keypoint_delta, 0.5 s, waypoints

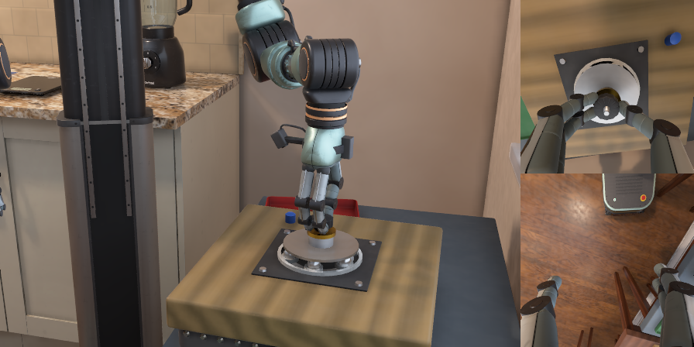R -444 355 865, 0 100 0, 99 0 17, 126, tips 0 -75 146, 12 74 147, -12 74 147. L 97 394 929, 0 100 0, 47 0 88, 26, tips 0 23 145, 12 -20 146, -12 -21 146. Base. Camera 561, 0 33 94, 100 -1 0

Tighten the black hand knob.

R500500499 L500500500509500457491500543t500479491i500514495m500514495 B500500500
